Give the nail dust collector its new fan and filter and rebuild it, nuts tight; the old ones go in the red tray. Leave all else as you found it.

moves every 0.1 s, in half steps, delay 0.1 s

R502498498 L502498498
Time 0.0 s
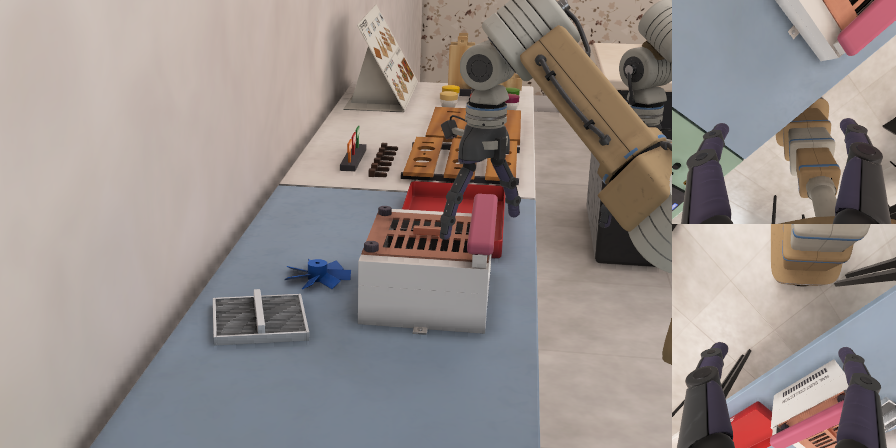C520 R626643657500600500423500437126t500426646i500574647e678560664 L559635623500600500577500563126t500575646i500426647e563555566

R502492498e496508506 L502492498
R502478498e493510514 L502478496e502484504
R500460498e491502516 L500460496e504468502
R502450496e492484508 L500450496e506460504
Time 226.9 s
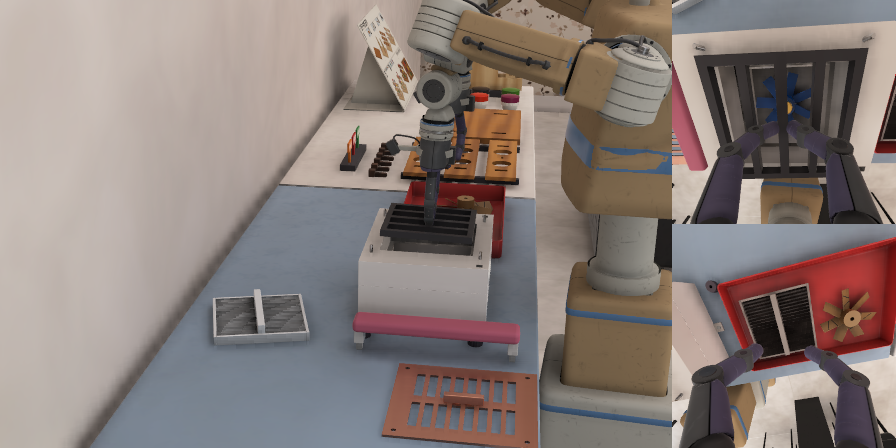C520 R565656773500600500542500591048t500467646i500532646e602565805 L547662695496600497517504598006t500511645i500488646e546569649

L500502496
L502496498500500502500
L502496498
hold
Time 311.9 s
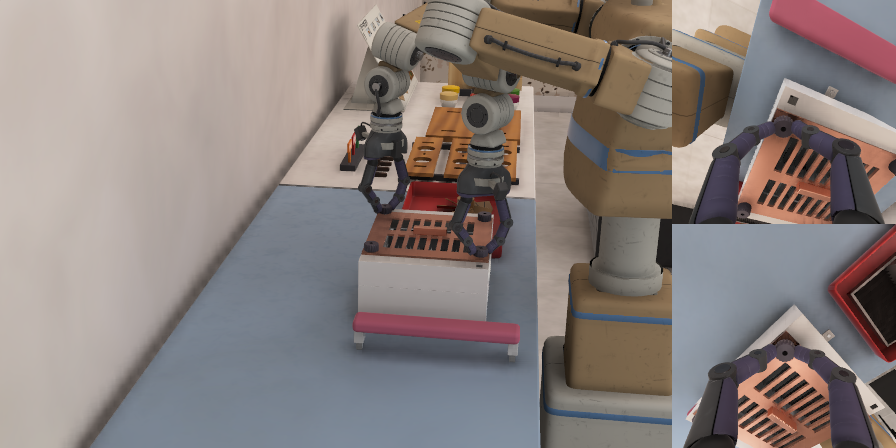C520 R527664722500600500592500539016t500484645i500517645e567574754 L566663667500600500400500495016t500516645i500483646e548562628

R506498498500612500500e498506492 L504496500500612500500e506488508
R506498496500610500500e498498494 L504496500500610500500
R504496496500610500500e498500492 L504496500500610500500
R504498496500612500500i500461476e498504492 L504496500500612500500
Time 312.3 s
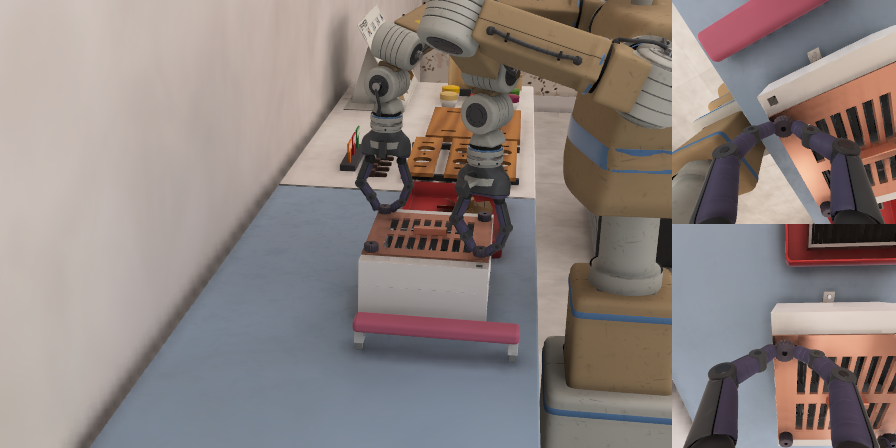C520 R528664722500600500591500458016t500484645i500517645e567574754 L566663668500600500428500570016t500516645i500483646e549559629

R504498496500612500500t500527486e498504492 L504496500500614500500
R504496496498612500500e500498496 L504496498500612500500
R502496496498610500500 L504496498500610500500
R502496498500610500500e498506496 L504496498500612500500
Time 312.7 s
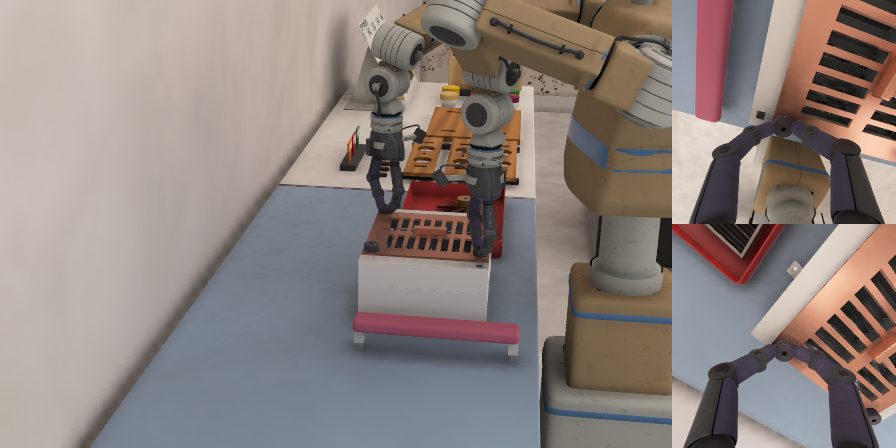C520 R528664722500600500529500404016t500484645i500517645e567575754 L566663668500600500504500600016t500516645i500483646e550557631

R502498496500610500500i500462477e498502494 L502496498500612500500
R502496498500610500500e500498492 L502496498500610500500
R502496498500610500500e500504492 L502496498500610500500
R500496498500610502500e500504496 L502496498500610500500
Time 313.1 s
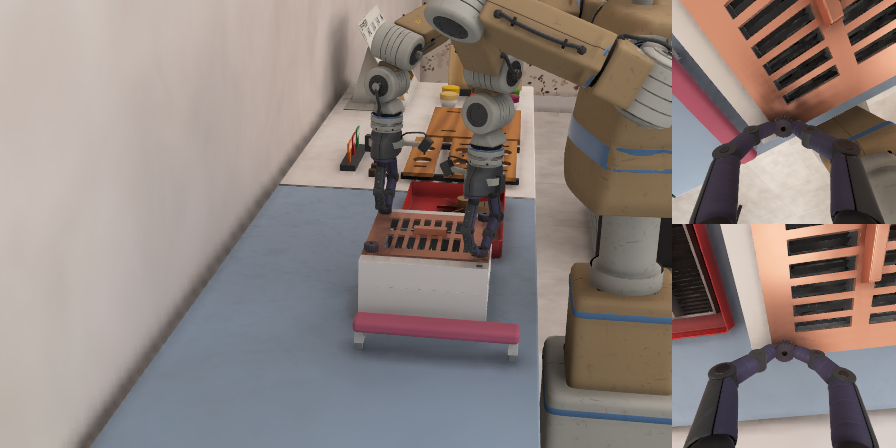C520 R528664722501600500448500415016t500484645i500517645e567575753 L566663668500600500578501563016t500516645i500483646e552554632

R500496498500610502500e500500496 L500496498500610500500
R500496500500608500500t500521491i500470485 L500496498500608500500t500479490i500532483
R500496500500588500500t500507497i500489496e500502494 L500496498500588500500t500492497i500512496e506488502
R502496500500558500500t500499500i500501500 L500496498500558500500t500501500i500499500
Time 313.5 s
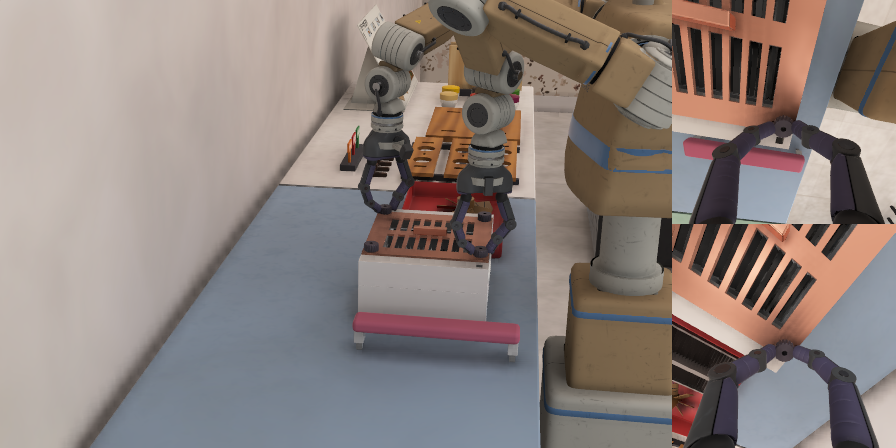C520 R528664722500600500402500478017t500484645i500517645e567575753 L566664668500600500599500488017t500516645i500483646e553552634

R502496500500504500500t500497500i500503500 L500496498500510500500t500503500i500497500
R502498500500452500500t500497500i500504500 L500498498500464500500t500503500i500496500
R502498500500416502500 L502498500500424500500
R504498500500398502500t500499499i500501500 L504498500500400500500
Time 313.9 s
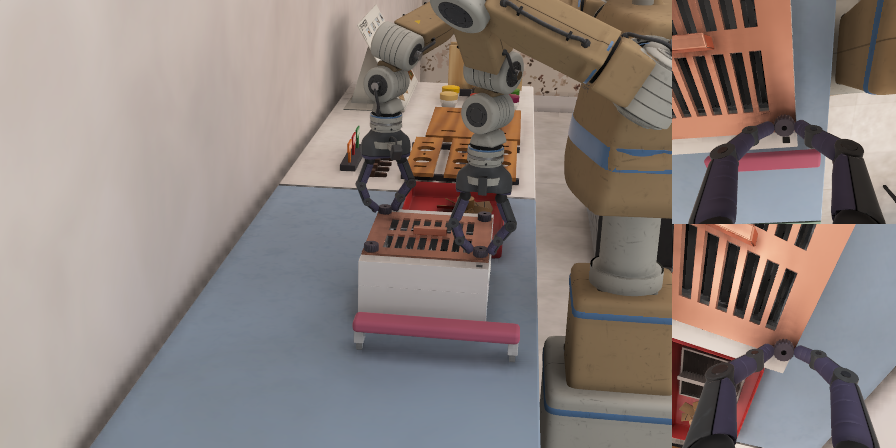C520 R528664722500600500405500469024t500480646i500520646e567573753 L566663667500600500600500492024t500521645i500480646e553553633

R504496500500390500500 L502496500500392500500t500500499e492508492
R504496500500390500500t500498500i500501500 L502498500500390500500t500501500i500499500
R502496500500390500500 L502498500500390500500t500502500i500498500
R502498500500390500500t500498501 L504498500500390500500t500502501
